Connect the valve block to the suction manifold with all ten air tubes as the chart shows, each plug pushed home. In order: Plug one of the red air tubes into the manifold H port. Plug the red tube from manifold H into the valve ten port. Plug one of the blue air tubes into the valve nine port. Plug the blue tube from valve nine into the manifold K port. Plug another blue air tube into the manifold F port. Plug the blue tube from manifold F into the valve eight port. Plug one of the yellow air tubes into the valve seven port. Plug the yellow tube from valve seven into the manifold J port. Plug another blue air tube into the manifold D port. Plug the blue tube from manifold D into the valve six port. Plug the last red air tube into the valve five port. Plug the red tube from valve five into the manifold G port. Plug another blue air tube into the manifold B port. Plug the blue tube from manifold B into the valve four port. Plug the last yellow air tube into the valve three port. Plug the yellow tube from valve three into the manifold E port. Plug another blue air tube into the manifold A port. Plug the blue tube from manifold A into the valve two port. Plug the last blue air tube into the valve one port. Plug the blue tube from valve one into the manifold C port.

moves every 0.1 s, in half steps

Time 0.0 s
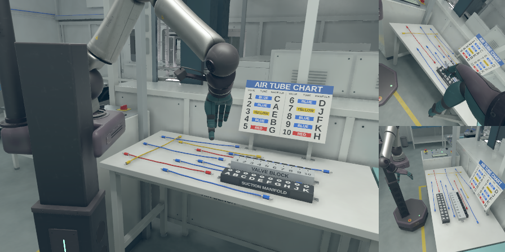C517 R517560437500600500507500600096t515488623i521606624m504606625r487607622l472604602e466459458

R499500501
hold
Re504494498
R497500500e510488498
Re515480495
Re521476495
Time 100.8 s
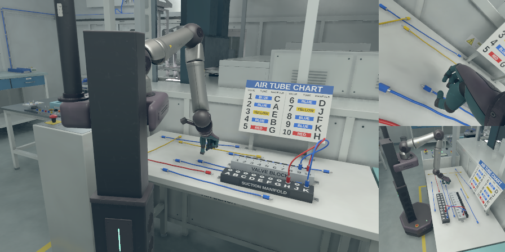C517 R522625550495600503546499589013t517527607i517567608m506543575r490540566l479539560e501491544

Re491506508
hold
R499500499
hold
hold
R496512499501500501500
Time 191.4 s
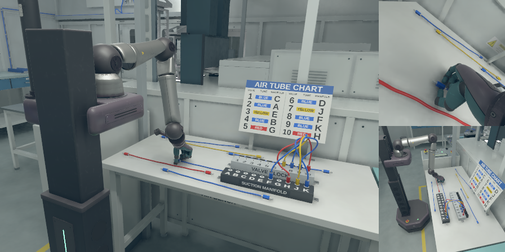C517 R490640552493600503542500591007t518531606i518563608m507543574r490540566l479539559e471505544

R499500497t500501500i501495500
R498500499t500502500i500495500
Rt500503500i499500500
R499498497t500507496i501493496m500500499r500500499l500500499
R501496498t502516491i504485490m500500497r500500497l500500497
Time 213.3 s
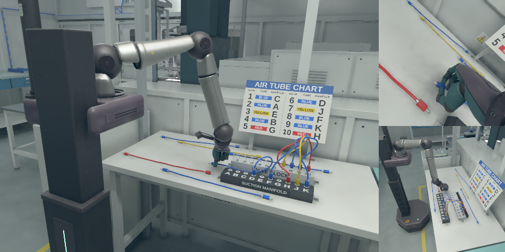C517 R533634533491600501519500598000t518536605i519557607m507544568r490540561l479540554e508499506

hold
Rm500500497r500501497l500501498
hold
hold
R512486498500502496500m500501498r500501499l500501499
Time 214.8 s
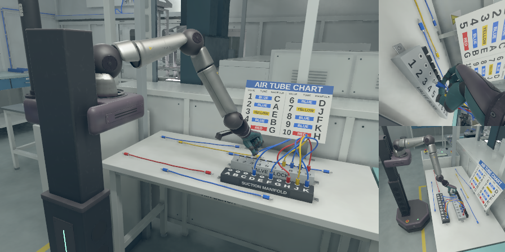C517 R583617528555581479536500593000t518536605i518557607m507545563r490543556l478542551e500500519

R630500487477514444500
R603512489481510456500
R578520494487506467500
R547522495491504479500
R527518496496502488500
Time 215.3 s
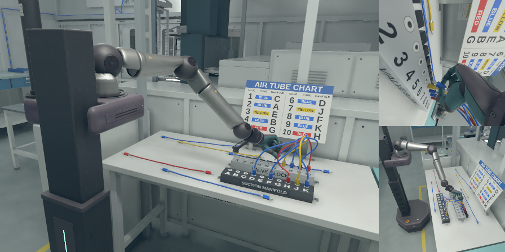C517 R606619525574557465542500591000t518536605i518557607m507545563r490543556l478542551e495524525

hold
R503504497
R499500497499500497500
hold
hold
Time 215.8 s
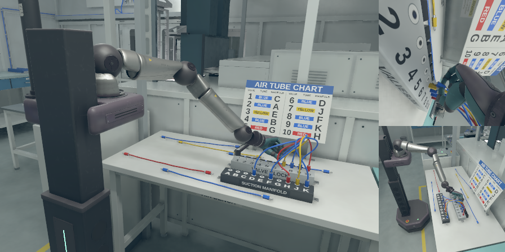C517 R607620525575555464543500590000t518536605i518557607m507545563r490543556l478542551e495528525

hold
R498506499499500497500
R498516499500500496500
R498520499
R497518501499500497500
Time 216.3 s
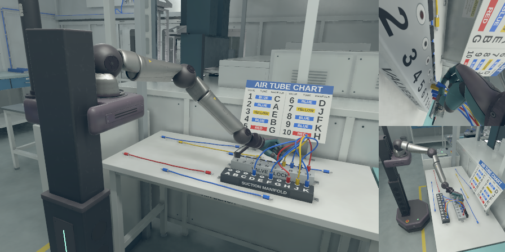C517 R607622525576554464543500590000t518536605i518557607m507545563r490543556l478542551e494531525

R496512500
R493508501
R491508501
R488508502
R487508501502500505500
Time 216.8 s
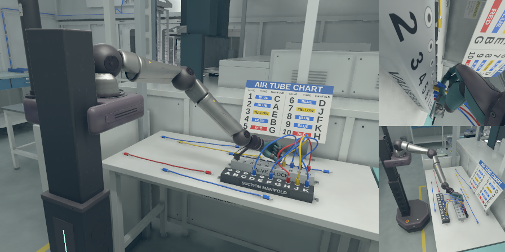C517 R607624525577553464543500590000t517536605i518557608m507545563r490543556l478542551e493533525

R487500501506500511500
R485502500508500518500
R482502502509500521500
R480504501509500521500
R480504503510500519500
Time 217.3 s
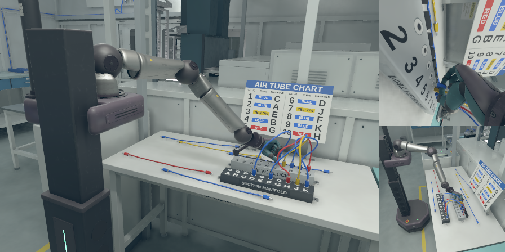C517 R605624526571563467543500590000t516536606i518557608m507545563r490543556l478542551e498525523

R480506501509500521500
R478506502508500518500
R483508500501500507500t506523484i506476483e503494497
R486510499497500497500e484520519
R490510498494500493500
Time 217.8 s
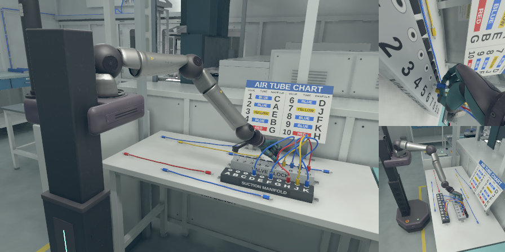C517 R603624527566569469543499590000t514536606i518558608m507545563r490543556l478542551e500521520

hold
R491506496498500499500t507524483i506475482
hold
hold
R490506498500500500500
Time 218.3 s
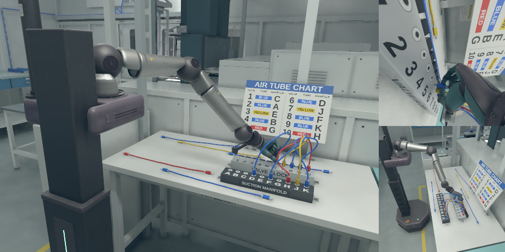C517 R603625527568566468543499590000t515536606i518558609m507545563r490543556l478542551e499523522

R490510498503500493500
R490514498506500485500
R491518496506500479500
R493516497505500476500
R493518497507500483500
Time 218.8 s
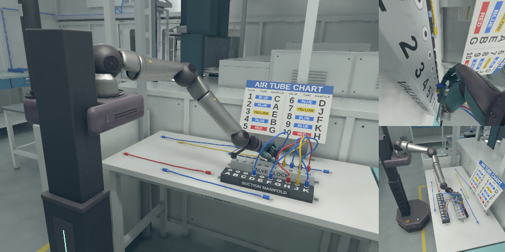C517 R603625527574561471542492590000t514536606i518558609m507545563r490543556l478542551e495530524

R493518497507500492500
R493520495501500498500
R493520497494500498500
R490522498491500494500
R490520498494500489500
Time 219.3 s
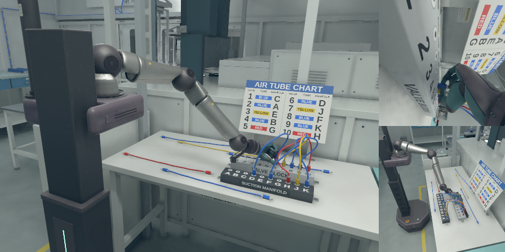C517 R603627527578555472541488590000t513536606i518557609m507545563r490543556l478542551e494535525

R489518496501500486500
R490520494509500488500
R490520492513500499500
R492522493512500509500
R493522495503500510500
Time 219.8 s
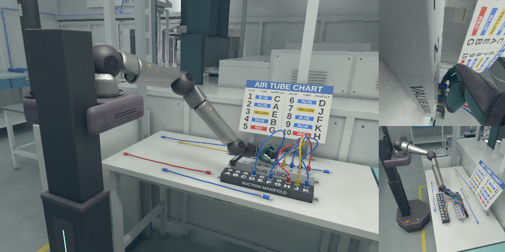C517 R603627527582552474540481590000t512537605i518557609m507545563r490543556l478542551e493538524

R493522497493500508500
hold
hold
hold
R496504499
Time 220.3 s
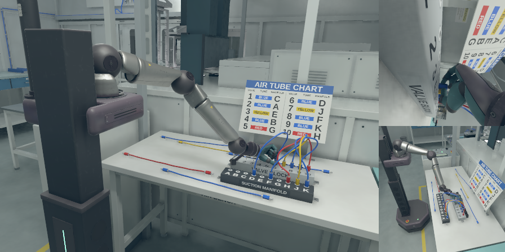C517 R603628527580554474540484590000t511537605i518557609m507545563r490543556l478542551e494537524

R493508495
R493504495
R493500495
hold
hold
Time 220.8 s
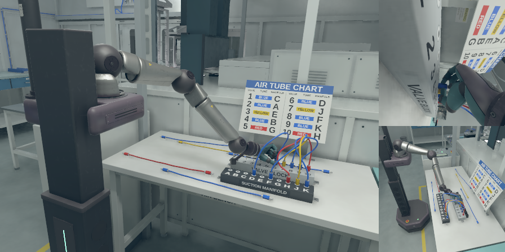C517 R603627527580554473541485590000t512537605i518557609m507545563r490543556l478542551e494536524

hold
hold
R493502497t508523485
R493504497t507517490i504481487m500500502r500499502l500499501
Rt506504497i501496495m500499506r500496504l501499503
R493506497t504492502i499508499m500501508r500498508l501498507
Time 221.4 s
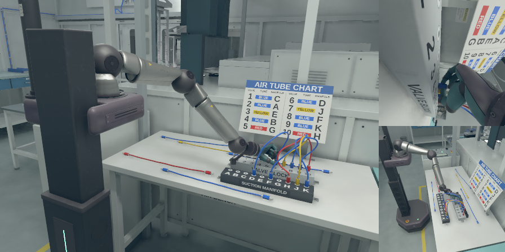C517 R603627526580554473541485590000t513536605i518558608m507544567r490540559l479540553e494536524

Rt505490502i499511499m500499509r500499505l500499505
R494502500t503489503i499510500m500500505r500500505
R494496500i499505500m500499504r499500504l500500502
R488494502t502496500i500501500r499500504
R479486504i500499500r499500504
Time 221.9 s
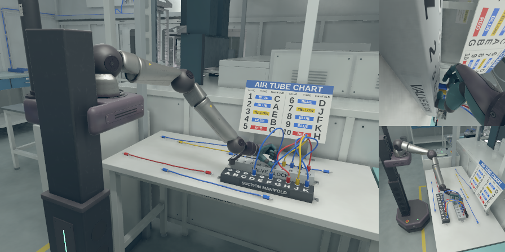C517 R602627527579554473541485590016t517525607i517569608m507543575r490540566l478539558e493536525

R468478509501500503500r500500502l501500501
R457464515504502506500t500500499i500499500r501500500
R448454522509502510500t499501500
R438444527512500513500t499502500m500500499r500500498
R432438531514500519500
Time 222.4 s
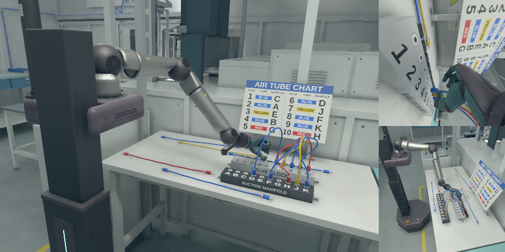C517 R591619531576560476542483589014t517526607i517568608m507543574r490540566l479539559e489524532

R429436532515500521500
R432438531515500521500
R445452525513500516500
R461466517510500513500
R479482509
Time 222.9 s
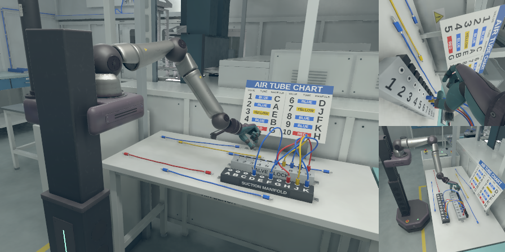C517 R580609537568571482544480588014t517526607i517568608m507543574r490540566l479539559e485505535

hold
hold
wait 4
R501498496
hold
hold
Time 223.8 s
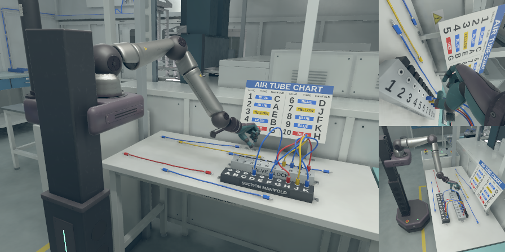C517 R579609537567572482544480587014t517526607i517568608m507543574r490540566l479539559e485503535

hold
hold
R498498499 B498497503
B493488514
B486475529
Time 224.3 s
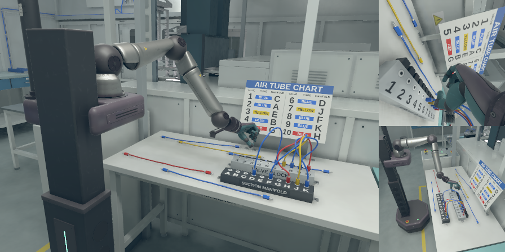C517 R578608539568572484542480589014t517526607i517568608m507543574r490540566l479539559e485503534

B479463544
B473454554
B470448561
B470446564
B472448562
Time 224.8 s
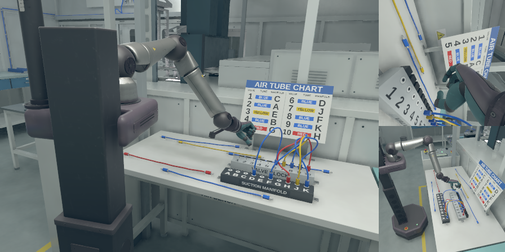C517 R576608545569572499523480595014t517526607i517568608m507543574r490540566l479539559e485503523

B475454554
B479463543
B486475530
B493488515
hold
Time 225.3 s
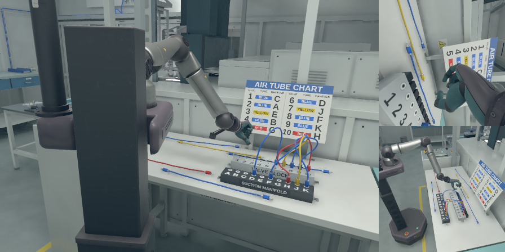C517 R574609549569572507512480597014t517526607i517568608m507543574r490540566l479539559e486503515

hold
hold
hold
hold
hold
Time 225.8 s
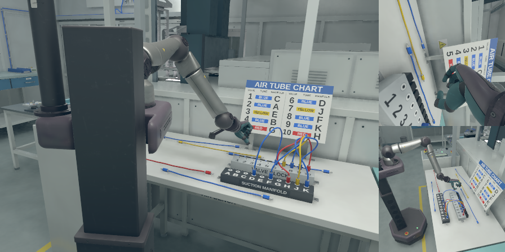C517 R574608549569572507512480597014t517526607i517568608m507543574r490540566l479539559e486503515

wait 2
R493500502501500501500
R473506516504502504500
R438516539510502509500e482496505
R394528561515504516500e468494509
R350538581518506524500e459488509
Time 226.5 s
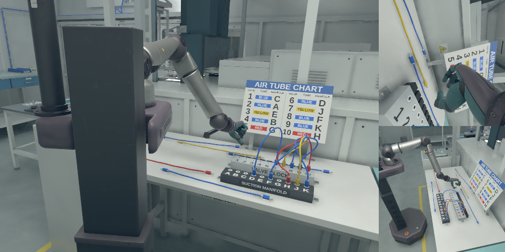C517 R565611555566575509514476596014t517526607i517568608m507543574r490540566l479539559e484503516

R304548590519508533500e443492513
R262552593518510540500e436488512
R226552585515510546500e428486511
R198546568510512552500e425484508
R180540544505510555500e422484506
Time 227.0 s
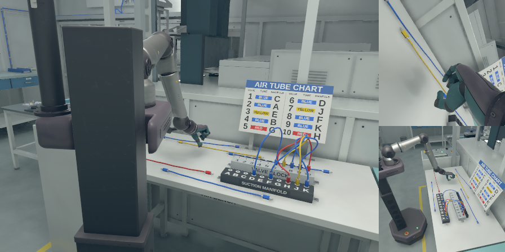C517 R520621573546588515527470591014t517526607i517568608m507543574r490540566l479539559e470500518

R171532517498510557500e425486503
R179520493492506554500e431486500
R202508473487504550500e438490498
R241498459484502545500e445488496
R291492455485500538500e456490495
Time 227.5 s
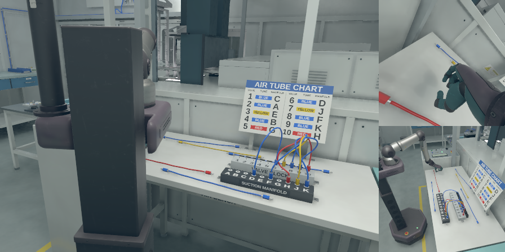C517 R445627573506599509542489590014t517526607i517568608m507543574r490540566l479539559e454497518

R349490462487498526500e469494496
R411492474492498517500
R460494488
R488496495
hold
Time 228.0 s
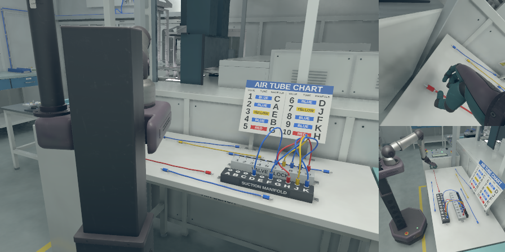C517 R424626568494600503542500591014t517526607i517568608m507543574r490540566l479539559e450496517

R503498497500500500500
hold
R501504499
R500516500500502500500
R497532503
R495550503501504501500
R493560502
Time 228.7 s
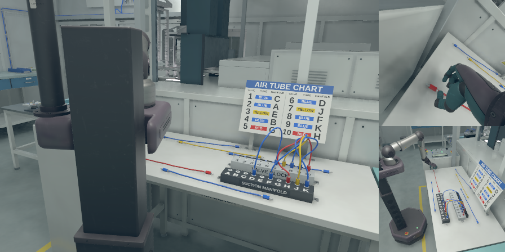C517 R423631569494600503543500590014t517526607i517568608m507543574r490540566l479539559e449500518

R497556500
R500542500501502501500
R501526499
R500514497
hold
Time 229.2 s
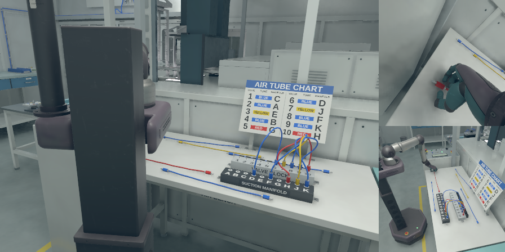C517 R423640569493600504545500589014t517526607i517568608m507543574r490540566l479539559e447509519

hold
hold
Rt501504500i501495500
R503498497
Ri500495500
R501498499t500502500i500495500
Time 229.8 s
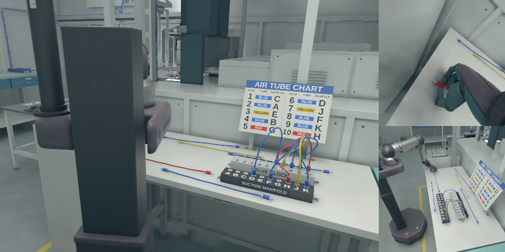C517 R423640569493600504545500589008t518530607i518563608m507543574r490540566l479539559e447509519

Rt500502500i501495500
R500498500t500502500i501495500
Rt500503500i500497500
Rt500504498i500496498
R503496497t501513493i502488492m500500498r500500497l500500498
